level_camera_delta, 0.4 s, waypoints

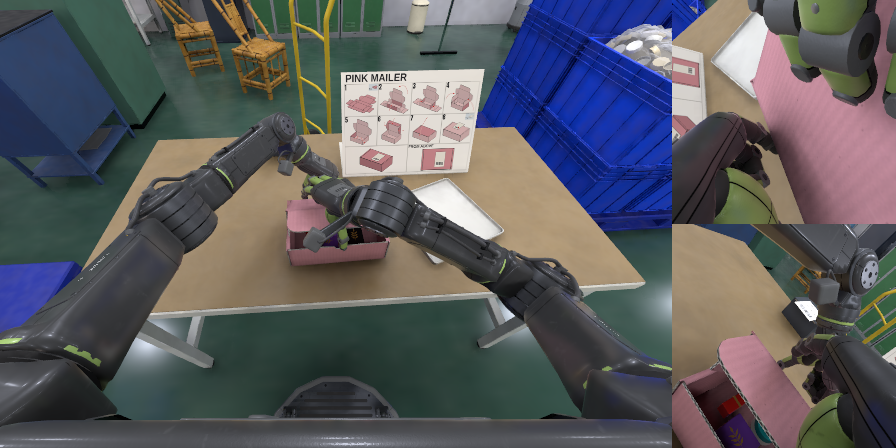R -25 436 351, -12 97 20, -54 -23 81, 96, tips 16 -25 116, 21 119 117, 4 119 118, -13 119 113, -28 116 93. L -35 531 500, -6 100 -6, -99 -6 -9, 57, tips 15 2 124, 15 -96 125, 7 -44 74, -10 -40 66, -22 -39 59. Base. Head 0 52. Camera 1394, 0 79 61, 100 0 0

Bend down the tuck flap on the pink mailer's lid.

R499526511515486499500t499500500i500500500m500500500r500500500l500500500 L500500500500500500501t500500500i501500500m500500499r500500500l501499500 B500500500 E501500
